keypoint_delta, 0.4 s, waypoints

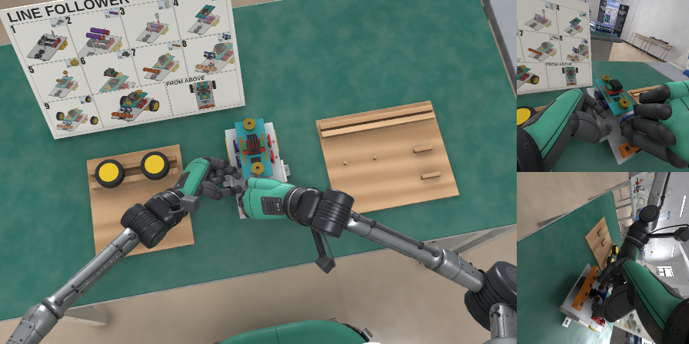R 3 1034 293, -6 81 58, -99 4 -16, 23, tips 15 20 124, 15 71 125, 6 45 63, -10 42 56, -22 42 51. L -48 1059 318, 75 66 4, 6 0 -100, 3, tips 16 -34 124, 15 -60 125, 6 -44 74, -10 -40 66, -21 -39 59. Base. Camera 1136, 0 95 30, 100 0 0

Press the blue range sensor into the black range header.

R500506501486500498514499502t500502500i500498500m500500500r500500500l501499501 L500508500500501494499501503t491501500i499499501m500500500r500500501l500500500 B500500500
